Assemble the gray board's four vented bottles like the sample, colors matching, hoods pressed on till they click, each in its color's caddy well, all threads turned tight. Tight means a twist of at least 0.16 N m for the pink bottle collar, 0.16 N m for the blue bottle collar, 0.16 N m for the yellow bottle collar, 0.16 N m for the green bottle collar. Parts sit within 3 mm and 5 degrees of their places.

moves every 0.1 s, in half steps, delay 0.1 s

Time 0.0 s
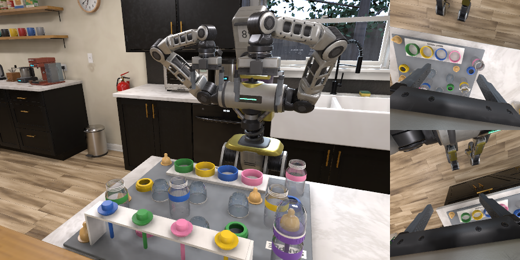C519 R510547513500600500590500457110e459509562 L544544438500600500590500457110e607503469

hold
R500494500 L500494500
R500482500e500482500 L500482500e500482500
R500466500e500464500 L500466500e500464500
R500454500e500454500 L500452500e500456500
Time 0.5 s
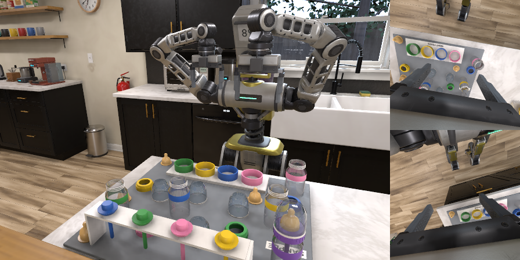C519 R510544513500600500590500457110e459507562 L544541438500600500590500457110e607502469

R500446500e502454500 L500446500e498456502
R500450500e502456500 L500452500e498456502
R500460500e500458500 L500460500e500458500
R500460500e498460500 L500460500e500458500
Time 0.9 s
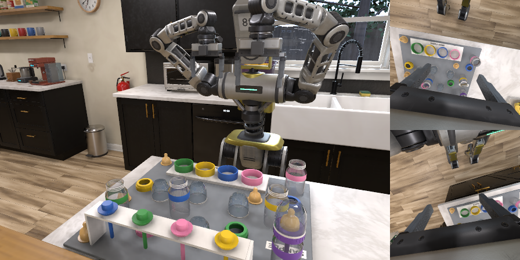C519 R510534513500600500590500457110e459498562 L544531438500600500590500457110e607492470

R500464500e498460500 L500464500e502460498
R500476500e496466500 L500476500e504464498
hold
hold
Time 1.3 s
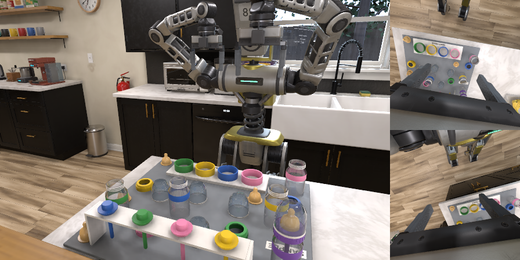C519 R510527513500600500590500457110e459489561 L544524438500600500590500457110e607484469

hold
hold
hold
B500500498
R500500500 B500500492
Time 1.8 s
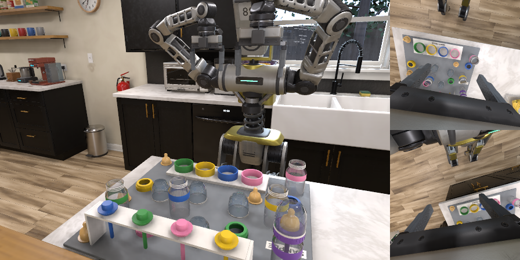C519 R510527513500600500590500457110e459489561 L544524438500600500590500457110e607483469

B500500483
B500500473
L498500502 B500500463
B500500454
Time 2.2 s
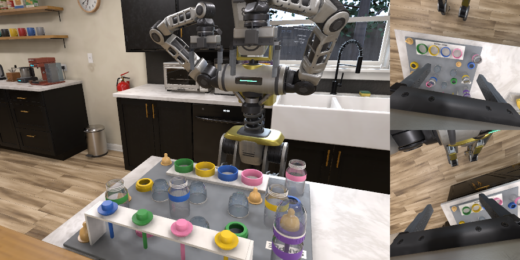C519 R508528516500600500588500453110e459489566 L539524439500600500588500453110e603483468

B500500446
R500500502 L498500500 B500500439
B500500432
B500500427
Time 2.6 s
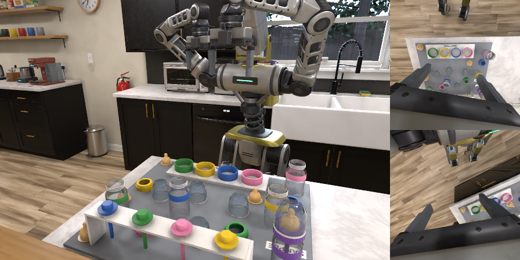C519 R503528526500600500580500440110e463489583 L521524445500600500580500440110e590483463

B500500424
B500500421
B500500419
L500500502 B500500418
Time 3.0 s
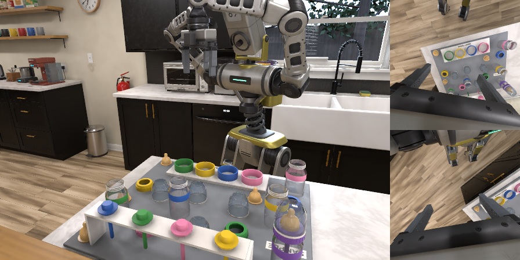C519 R499528541500600500564500423110e472489606 L498524458500600500564500423110e569483461

B500500419
R500500502 B500500421
B500500424
R500500500 B500500428
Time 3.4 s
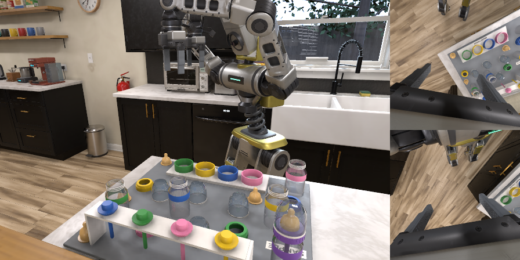C519 R498528558500600500544500410110e488489628 L478525478500600500544500410110e547483463

B500500434
B500500440
B500500448
L500500498 B500500456
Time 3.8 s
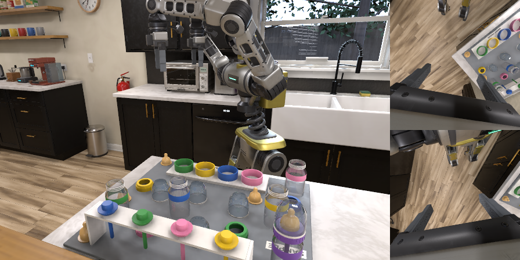C519 R501528572500600500525500403110e505489642 L465524498500600500525500403110e529483469

B500500465
R500500498 B500500474
L500500498 B500500484
B500500493
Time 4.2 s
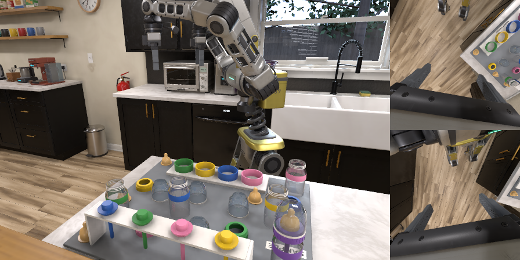C519 R504528579500600500514500401110e516489649 L459524509500600500514500401110e520483474

L502500498
hold
hold
hold
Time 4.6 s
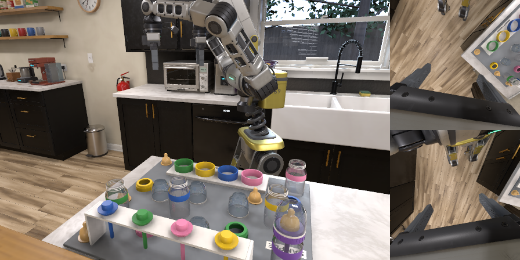C519 R504528580500600500513500401110e517489649 L459524510500600500513500401110e520483474

hold
B507500500
B520500501
B535500502
B547500503
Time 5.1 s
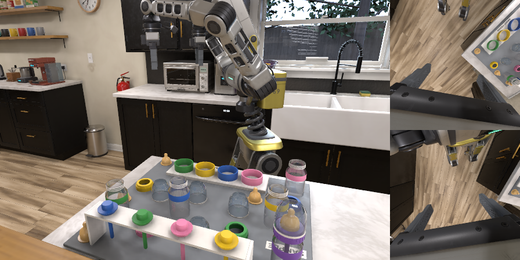C519 R502527580500600500513500401110e513489649 L457524510499600500513500401110e516483473

B555500503
B560500504
B562500504
B560501504
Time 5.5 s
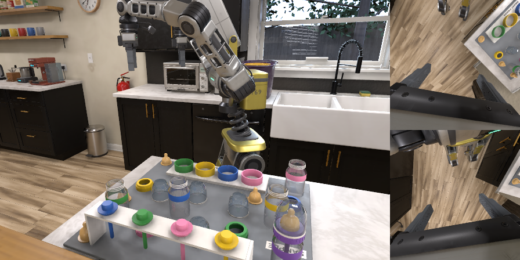C519 R478528576500600500514500401110e490489645 L434524506500600500514500401110e495483470

B555501503
B546500502
B534500502
B520500501
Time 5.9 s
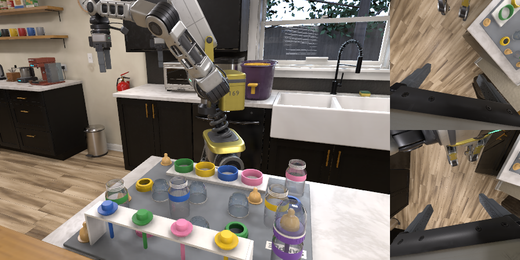C519 R453528572500600500515500401110e465489641 L410525501500600500515500401110e472483466

hold
hold
hold
hold
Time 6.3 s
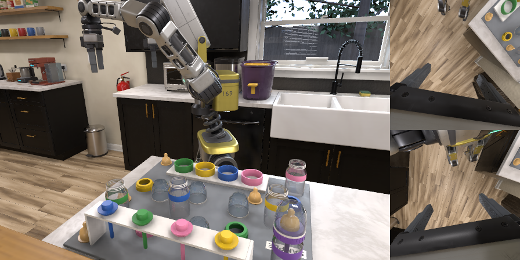C519 R449528571500600500515500401110e460489640 L405525500500600500515500401110e467483465

hold
hold
hold
hold
B500500504
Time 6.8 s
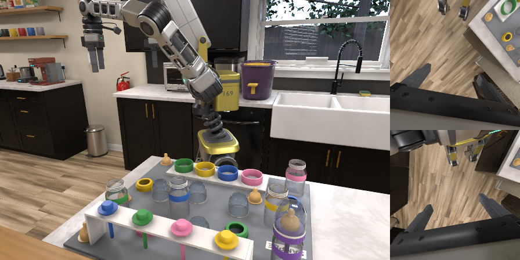C519 R449528571500600500515500401110e460489640 L406524501500600500515500401110e467483465

B500500509
B500500515
B500500520
B500500526
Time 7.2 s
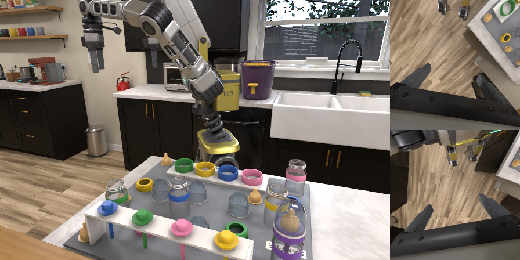C519 R448528569500600500517500401110e458489639 L407524498500600500517500401110e469483464

B500500532
L500500498 B500500537
R500500498 B500500542
B500500547
